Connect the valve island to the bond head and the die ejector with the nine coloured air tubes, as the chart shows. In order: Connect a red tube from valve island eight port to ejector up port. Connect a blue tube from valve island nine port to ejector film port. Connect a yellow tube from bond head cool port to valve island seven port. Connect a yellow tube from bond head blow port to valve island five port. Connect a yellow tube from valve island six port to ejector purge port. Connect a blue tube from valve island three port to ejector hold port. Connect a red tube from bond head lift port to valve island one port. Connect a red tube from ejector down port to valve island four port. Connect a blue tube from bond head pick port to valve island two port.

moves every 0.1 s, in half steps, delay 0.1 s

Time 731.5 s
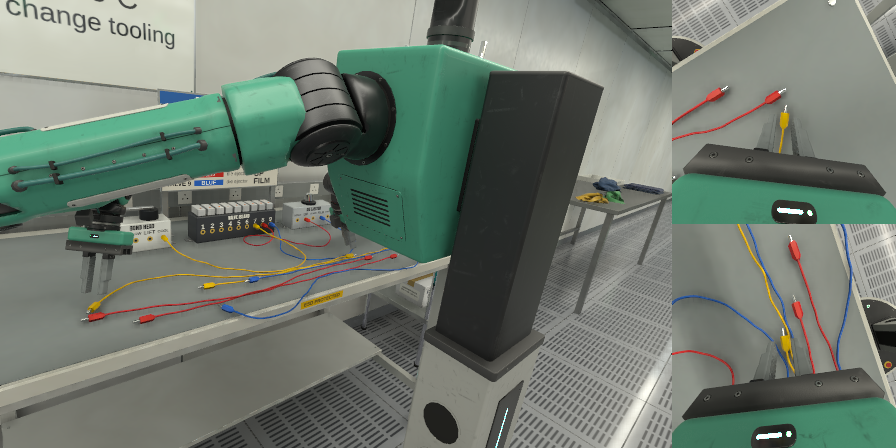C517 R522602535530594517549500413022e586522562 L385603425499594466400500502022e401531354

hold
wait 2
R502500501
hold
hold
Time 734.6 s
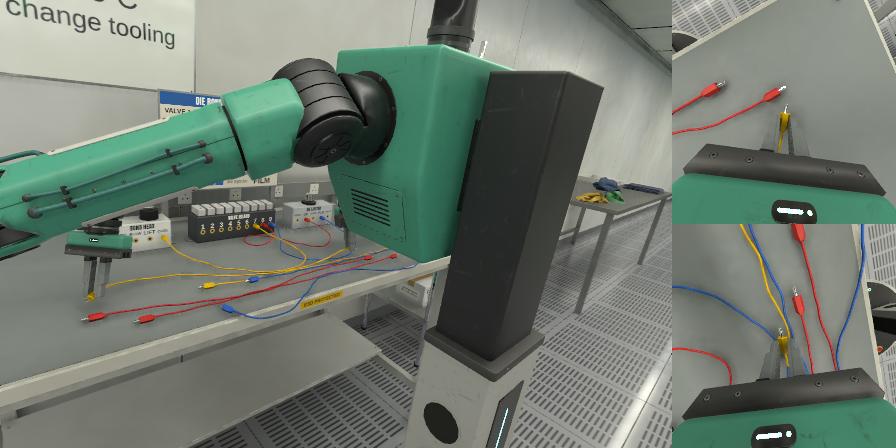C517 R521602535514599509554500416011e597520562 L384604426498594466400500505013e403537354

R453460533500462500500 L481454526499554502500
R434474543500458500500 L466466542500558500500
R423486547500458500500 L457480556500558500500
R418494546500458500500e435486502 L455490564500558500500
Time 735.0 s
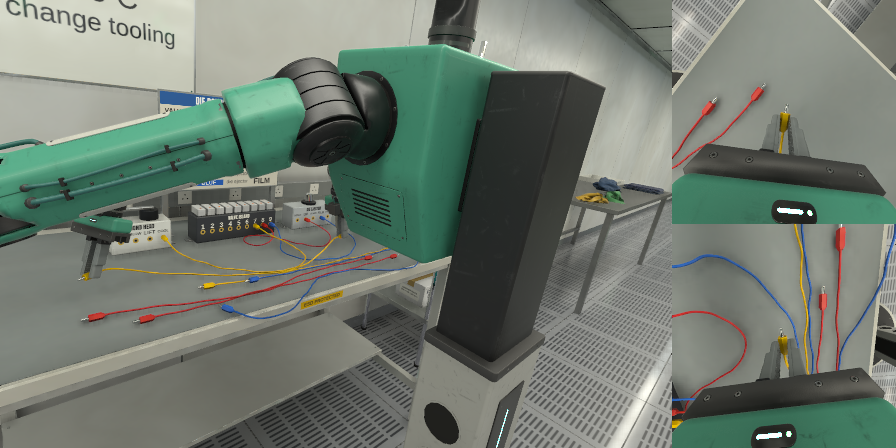C517 R512595541511599512573500432011e591517563 L379596431487594469408500539013e401535357

R415496543502458501500 L458496567500558500500
R413498536502458501500 L466498568502558501500
R411498530502458501500 L470498572502558501500
R410498523502458501500 L476500574500558503500
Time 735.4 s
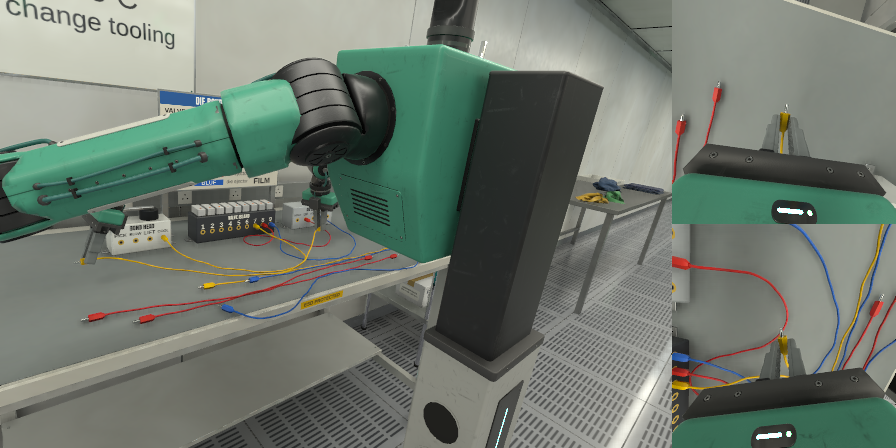C517 R491595552507599515592499462011e572515562 L369595448474594478437500578013e399536369

R408498516500458500500 L483500578502558501500e494498550
R407498504499458502500 L495500580502558501500e495496546
R406496496500458503500 L505498578500558500500
R408496487502458501500 L516500577500558500500
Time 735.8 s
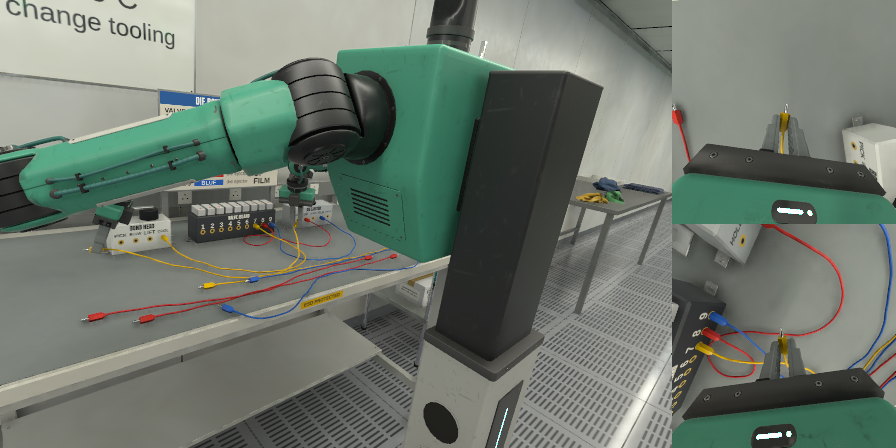C517 R473595555503599516599499489011e560515559 L366596463467594490470500596013e398536377

R410496479502458501500 L524500576502558501500
R413498470502458501500 L533500573502558501500
R414500466499458502500 L538502569500558500500
R419504465499458502500 L536508562500558500500e501500533
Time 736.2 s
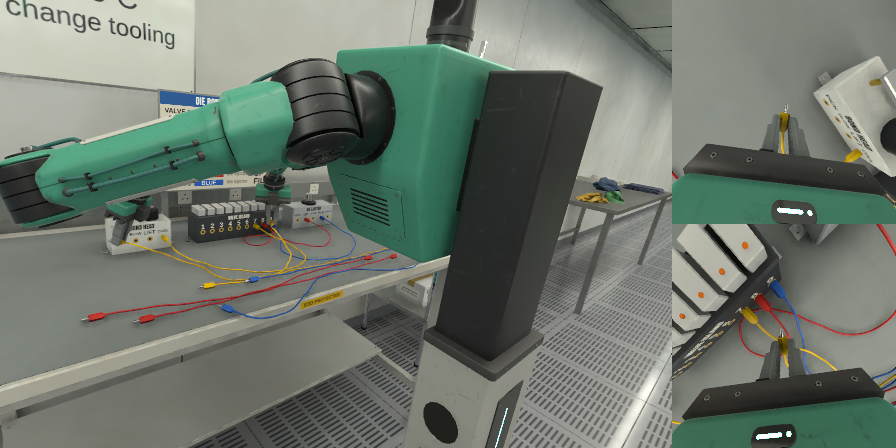C517 R453595551497599517598500520011e544516553 L370597480466594505514500599013e398537384

R428510473502458501500 L525514553500558500500
R448520487502458501500 L513518540500558500500
R467528498500458500500 L505524528500556500500
R482528506499468502500 L499524520502548501500
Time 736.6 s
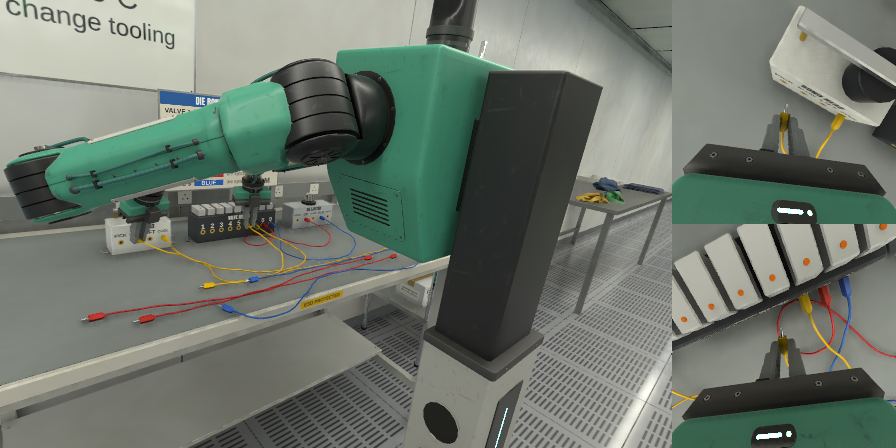C517 R437597545492599515587500550011e531519545 L375600491472594518555500584013e399537389

R492522509500480503500 L498520514502536501500
R498512506502490501500 L498512506500520500500
hold
hold
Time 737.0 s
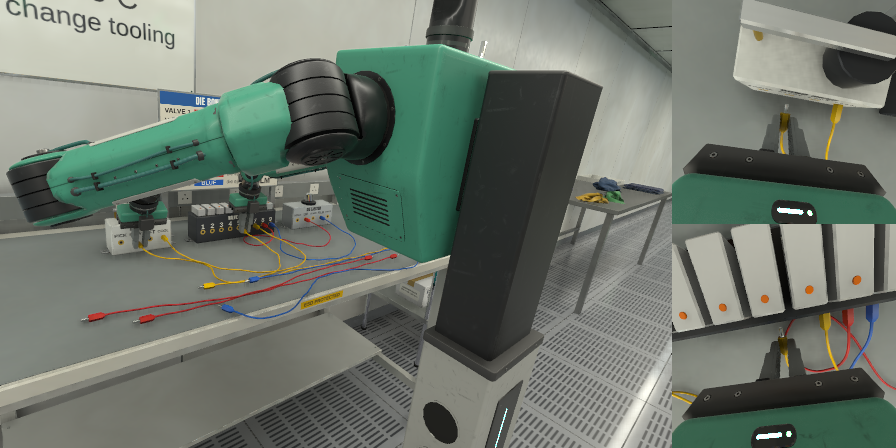C517 R434603547489598513577500564011e529522543 L374605495478594526575500566013e399538389

L504496498
hold
hold
R504496501
hold
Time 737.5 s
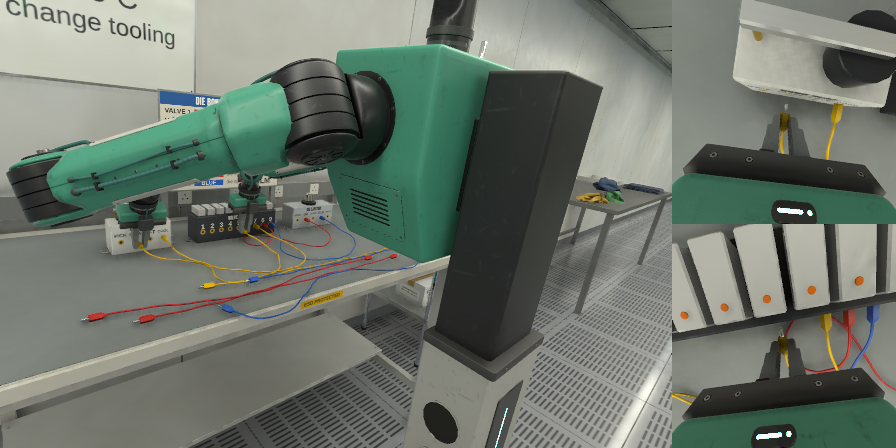C517 R433603547489598514577500564011e529522543 L374605495478594526576500566013e399538389

R504496498 L504498501
hold
hold
hold
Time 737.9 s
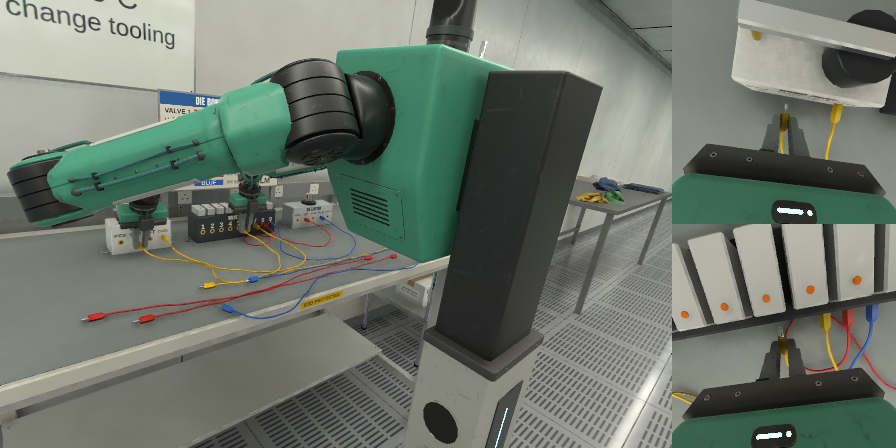C517 R434602547489598514577500564011e529522543 L375605495478594526575500566013e399538389

R496500507495498496500 L495494506500502500500
R490502515491498492500 L490494512
R489502516 L489496516500502500500
R491500513 L491498513
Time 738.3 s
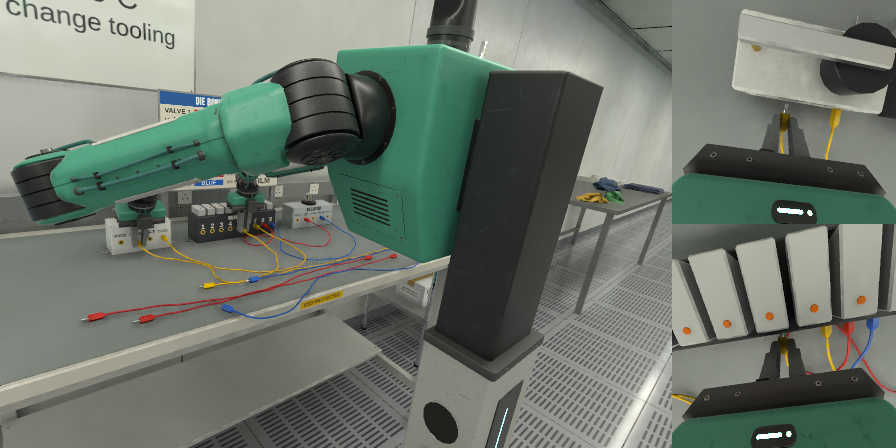C517 R432603549492599509576500565011e527523541 L373605497478594526576500565013e399538391

R498498509
L500496503
hold
hold
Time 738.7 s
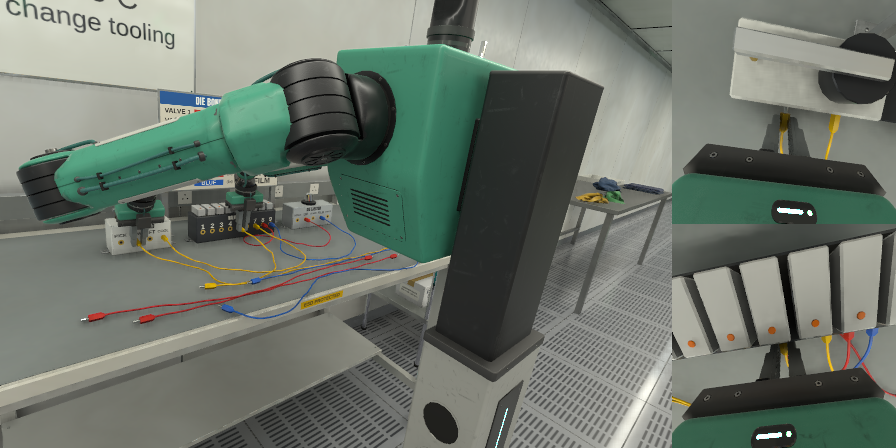C517 R431603550492599509576500565011e525523539 L372605498479594526576500565013e400538393

hold
R495500509 L495496509
R489500516 L489496516
R487500518 L486496520e501494530
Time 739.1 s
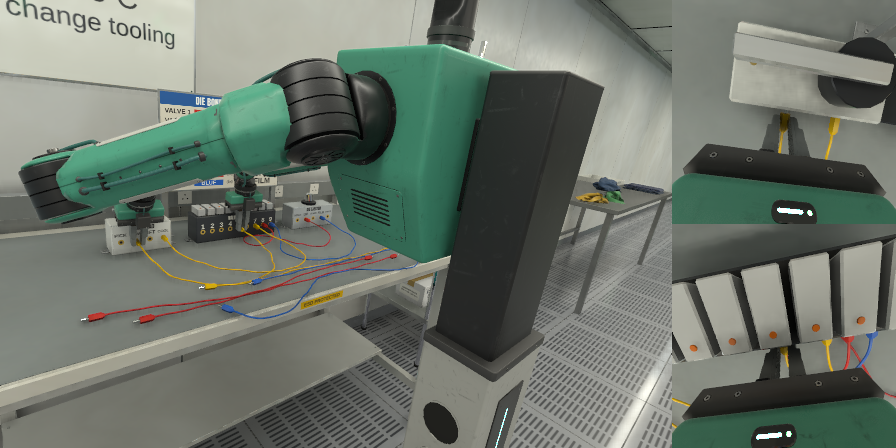C517 R430603551493599509576500565011e523524538 L371605499479594525576500565013e400538395

R489500516 L484496518
R489500516
hold
hold
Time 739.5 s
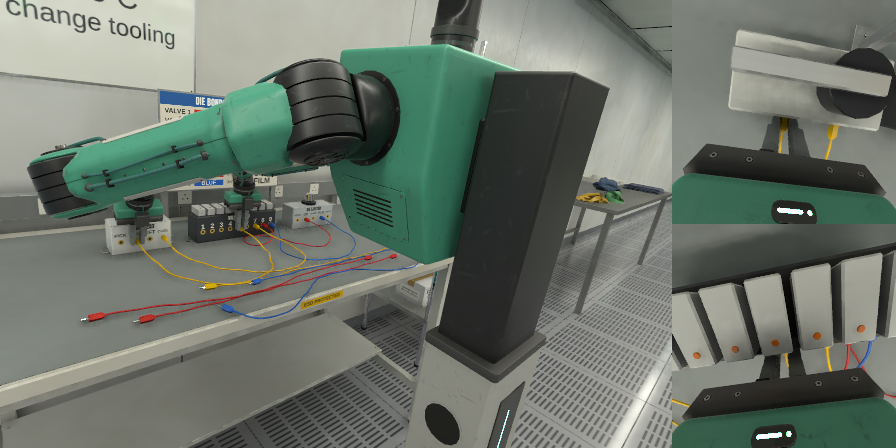C517 R429603552494599508576499565011e521524536 L370605500479595525577500564013e400538397

R499500504 L499496504
R505500497 L507496495
R507500495 L508496494
R507500495
